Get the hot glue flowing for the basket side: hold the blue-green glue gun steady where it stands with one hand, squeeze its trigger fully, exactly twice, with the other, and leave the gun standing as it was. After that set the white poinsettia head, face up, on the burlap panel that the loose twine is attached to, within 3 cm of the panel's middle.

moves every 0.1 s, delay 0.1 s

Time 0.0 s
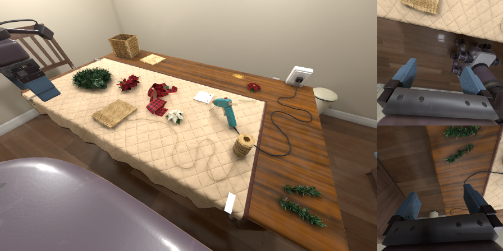C550 R620568274500600500410500545094e648516192 L406550317500600499589500455094e349517253

hold
R497500503500502500500 L503501501500500499500
R493500507500504501500 L508503504500500496500
R485501516501508502500 L517507508500501492500
R477502524501513502500 L527511512500501488500
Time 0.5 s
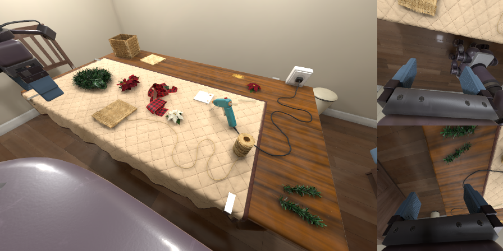C550 R618568276499600500412499548094e648517194 L408551318504600499589496455094e349518254

R472502530501517503500 L534513515500502484500
R469502533501519504500 L537513517500502482500
R468501534501520504500 L538512516500501482500
R468501534501520504500 L538512516500501481500
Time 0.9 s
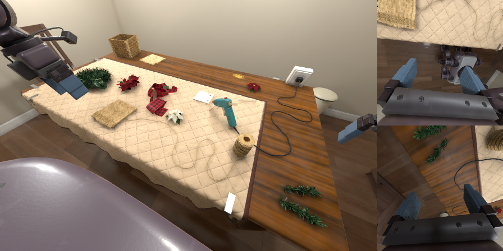C550 R606568288495600502427495568094e648526208 L422556324526597499585477453094e350520261

R469502534501519504500 L538511516500501481500
R470502533501519504500e491511539 L537510516501501481500e505503519
R470502533501519504500 L537510516501501481500
R471501533501520504500 L537510516501501481486
